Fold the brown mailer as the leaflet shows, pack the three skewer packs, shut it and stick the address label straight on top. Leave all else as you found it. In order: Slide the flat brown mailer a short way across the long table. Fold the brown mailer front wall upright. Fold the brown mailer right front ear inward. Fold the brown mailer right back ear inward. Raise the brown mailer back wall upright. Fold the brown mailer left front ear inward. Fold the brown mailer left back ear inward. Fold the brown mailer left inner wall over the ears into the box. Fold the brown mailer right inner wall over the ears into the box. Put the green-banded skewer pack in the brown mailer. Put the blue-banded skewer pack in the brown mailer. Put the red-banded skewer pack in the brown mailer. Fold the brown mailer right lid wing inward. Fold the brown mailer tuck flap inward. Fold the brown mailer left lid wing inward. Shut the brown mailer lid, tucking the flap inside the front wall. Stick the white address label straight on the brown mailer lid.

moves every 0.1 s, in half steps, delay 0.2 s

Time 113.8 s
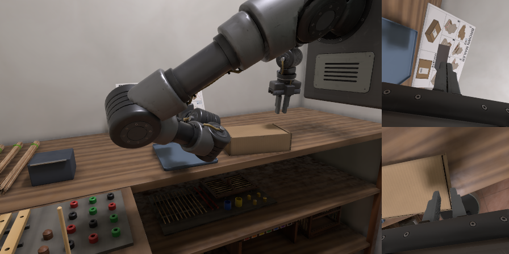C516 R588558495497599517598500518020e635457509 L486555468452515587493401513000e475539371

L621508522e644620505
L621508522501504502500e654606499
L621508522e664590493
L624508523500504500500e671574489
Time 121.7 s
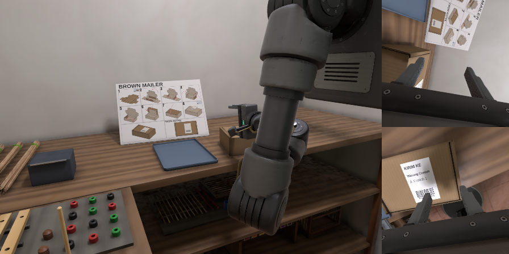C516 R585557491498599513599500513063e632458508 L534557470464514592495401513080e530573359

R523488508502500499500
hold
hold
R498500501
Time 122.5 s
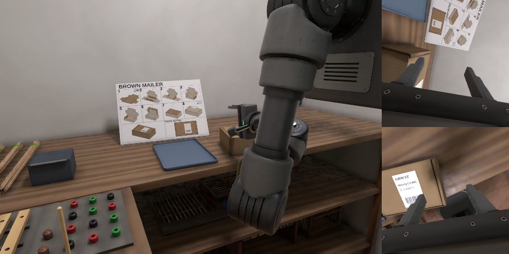C516 R597551496498599517599500513081e643453510 L533556470465514593495401513080e526572359

L448462486497514499500
L455464487497512499500
L466470489497510499500
L477482492498508501500e436456486
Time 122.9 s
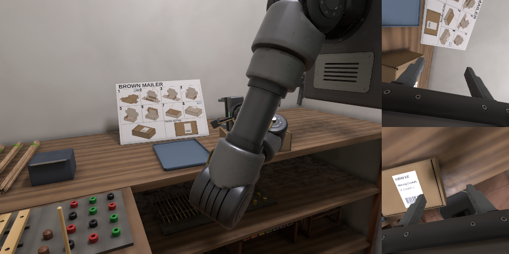C516 R596551496498599517599500513081e643453510 L522548467474517595496401516080e504562356

L486490496e469474486
L495496499500502500500e490490490
L500500500
hold
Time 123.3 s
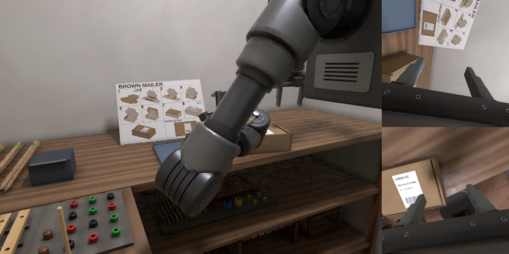C516 R596551496498599517599500513081e643453510 L518545466478517596497402517080e495557354

hold
hold
hold
hold
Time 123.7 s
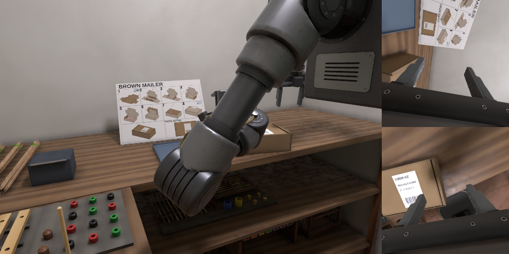C516 R596551496498599517599500513081e643453510 L518545466479518596496402517080e495556354

hold
hold
hold
hold
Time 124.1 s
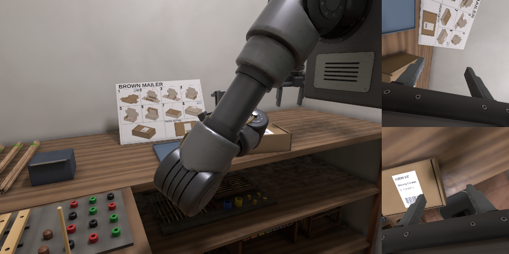C516 R596551496498599517599500513081e643453510 L518545466479517596496402517080e495556354

hold
hold
hold
hold
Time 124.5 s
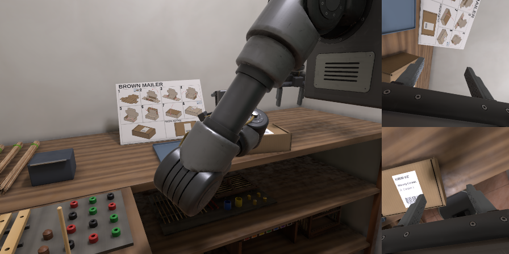C516 R596551496498599517599500513081e643453510 L518545466479517596496402517080e495556354

done
